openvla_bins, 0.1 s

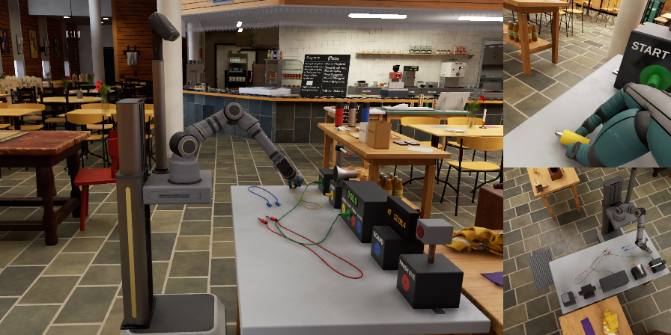R 204 94 2112, -16 67 73, 97 -5 26, 3, tips 13 27 104, 13 47 106, 6 37 54. Base. Camera 588, 2 -97 -23

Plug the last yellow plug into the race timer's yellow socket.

128 122 127 128 128 128 0 128 124 130 127 132 131 128 128 128 128 128 128
